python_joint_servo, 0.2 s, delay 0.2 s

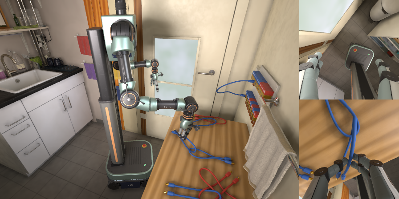R joints -1 24 88 26 -89 141, 403 -379 859, -2 3 -100, -79 -62 0, 5, tips 0 -12 146, 12 11 147, -12 10 147. L joints -27 6 121 5 -95 107, 273 255 892, 0 0 -100, 25 -97 0, 126, tips 0 75 145, 12 -74 147, -12 -74 147. Torso joints 880. Base. Camera 169 -1044 1523, 3 86 -51, 100 -5 -2
right.servo_j([-0.021, 0.421, 1.543, 0.449, -1.547, 2.466])
right.gripper.move(0.005)
right.move_thumb(0.000, -0.012, 0.146)
right.move_index(0.012, 0.011, 0.147)
right.move_middle(-0.012, 0.010, 0.147)
left.servo_j([-0.463, 0.097, 2.121, 0.086, -1.652, 1.873])
left.gripper.move(0.126)
left.move_thumb(0.000, 0.075, 0.145)
left.move_index(0.012, -0.074, 0.147)
left.move_middle(-0.012, -0.074, 0.147)
torso.move(0.880)
base.move(0.000, 0.000, 0.000)

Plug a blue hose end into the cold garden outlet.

right.servo_j([-0.073, 0.527, 1.591, 0.554, -1.536, 2.487])
right.move_thumb(0.000, -0.011, 0.146)
right.move_index(0.012, 0.011, 0.146)
left.servo_j([-0.464, 0.096, 2.122, 0.085, -1.652, 1.873])
